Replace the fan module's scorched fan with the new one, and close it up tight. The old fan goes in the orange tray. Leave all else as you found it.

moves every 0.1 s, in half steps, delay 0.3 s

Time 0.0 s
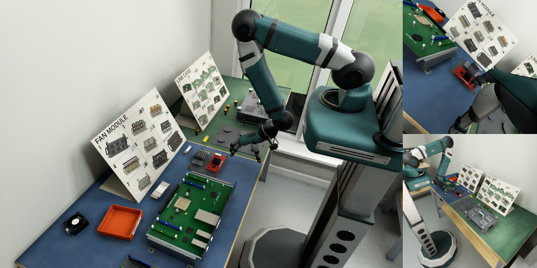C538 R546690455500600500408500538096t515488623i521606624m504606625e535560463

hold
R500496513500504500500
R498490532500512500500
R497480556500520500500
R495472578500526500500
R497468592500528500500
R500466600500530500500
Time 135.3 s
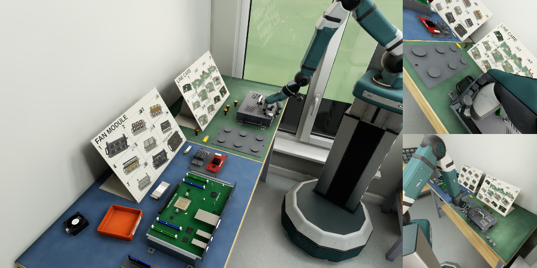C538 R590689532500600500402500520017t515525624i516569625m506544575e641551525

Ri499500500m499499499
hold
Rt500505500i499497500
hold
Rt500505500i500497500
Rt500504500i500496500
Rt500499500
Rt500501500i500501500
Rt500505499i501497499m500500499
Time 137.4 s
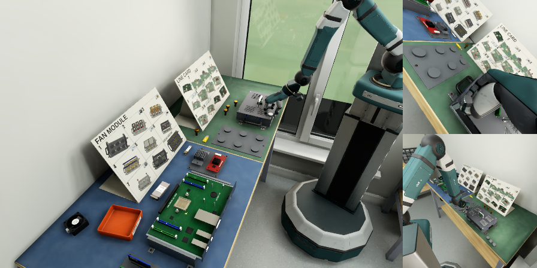C538 R590688532500600500402500520009t515531624i516565625m506543566e642551525

R537482576500520500500
R544494593500524500500
R548500597500526500500
R552500599500528500500
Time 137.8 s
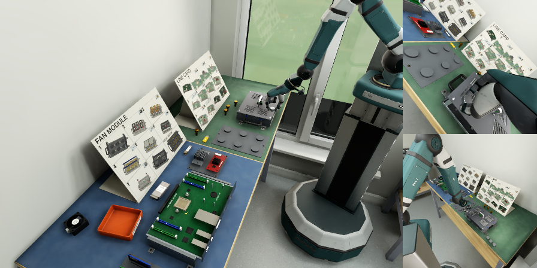C538 R594682541500600500404500529009t515531624i516565625m506544563e648545529

R551500601500528500500
R550500602500528500500
R552500603503528499500
R553500601503526499500
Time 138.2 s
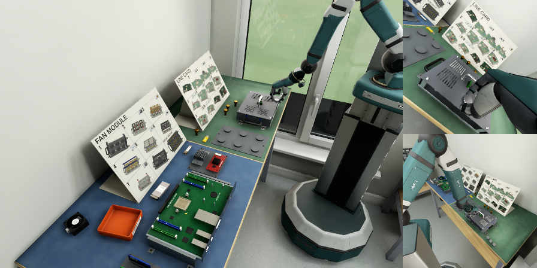C538 R604682562500600499412500548009t515531624i516565625m506544563e654545540

R551500601501526498500
R553500601500526500500
R553500601502526501500
R553500601503524499500
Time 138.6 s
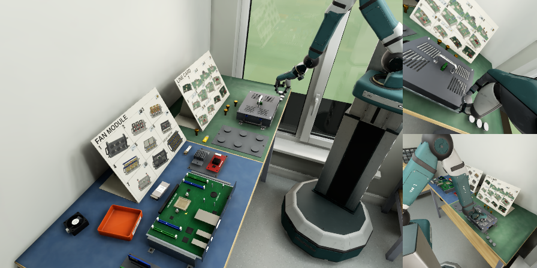C538 R615682583500600499424500565009t515531624i516565625m506544563e660545550

R554500600501524498500
R554502600500524500500
R550512593500522500500
R539546570503514499500
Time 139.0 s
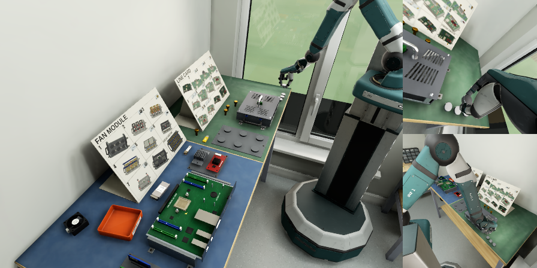C538 R625682604500600499438500578009t515531624i516565625m506544563e667547559

R524578543503508499500
R512588521
R505580507
R504558500
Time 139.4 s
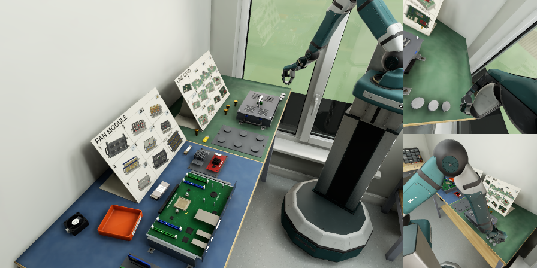C538 R633691619500600499447500585009t515531624i516565625m506544563e668556570

R503536499
R500516500
hold
hold
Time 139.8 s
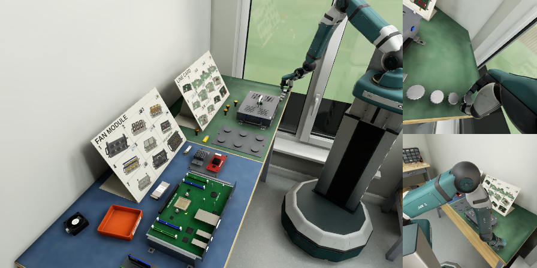C538 R634704620500600500448500585009t515531624i516565625m506544563e665567576

hold
Rt501505499i500495499
Rt500499500i500499500
R500502500t500498500i500502500
Rt500497500i500503500
hold
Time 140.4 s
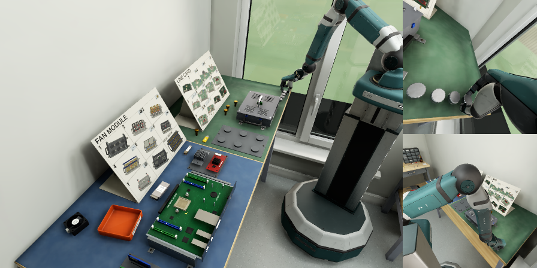C538 R634705620500600500448500585010t515530624i515565625m506544563e665567576

hold
Rt500498500m500499504
Rm500499507
R500488500t500495500i500504500m500499507
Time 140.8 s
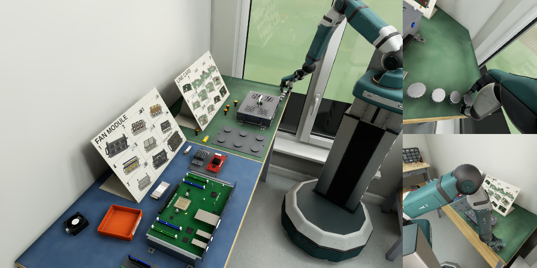C538 R634705620500600500448500585014t515527624i515568625m506544563e665568576

R500468500m500500505
R500456500m500500505
R500456500m500500502
R501468498m500500502
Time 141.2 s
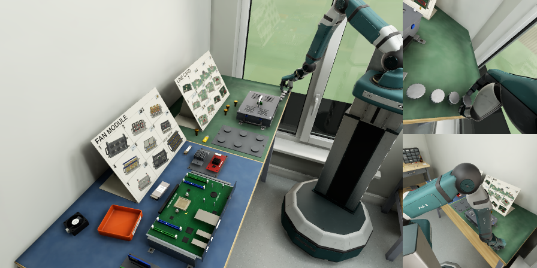C538 R634702620500600500448500585019t515523624i515571625m506543570e666565575

R500484500
Rm500501501
hold
hold
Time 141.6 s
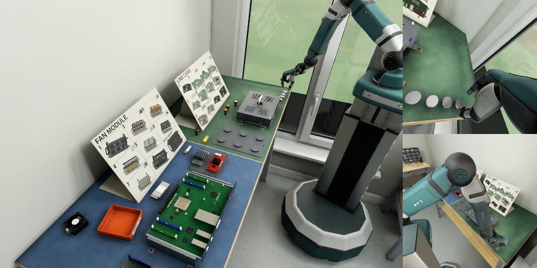C538 R634695620500600500448500585021t515522624i515572625m506543573e668559572

Rt500499500i500502500m500500501
Rt500492502i500510502m499500511
Rt500480502i500522501m498514535
Rt500472499i504526499m498537547
Rt500474497i503522497m499558538
Ri505513497m500544518
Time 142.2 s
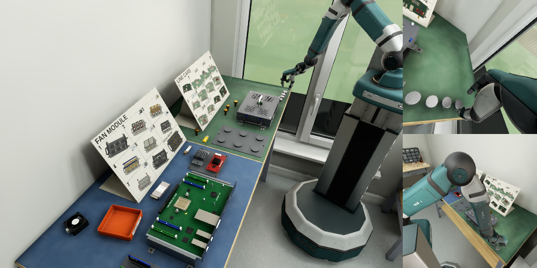C538 R634695620500600500448500585029t515517625i515579627m506543580e668559572

Rm500527502
Rm500513499
Ri501501500
R500492500t500509501i500486501m500488500
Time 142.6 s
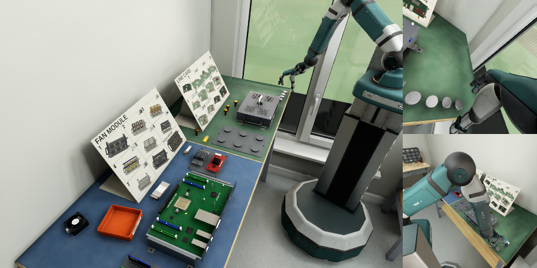C538 R634695620500600500448500585096t515489623i520604624m504597626e668559572

R500472500t500512501i500483501m500488500
R495448496t500515501i500486501m500488500
R487428485500496500500t500513500i500487500m500488500
R473426469500490500500t500513500i500487500m500488500
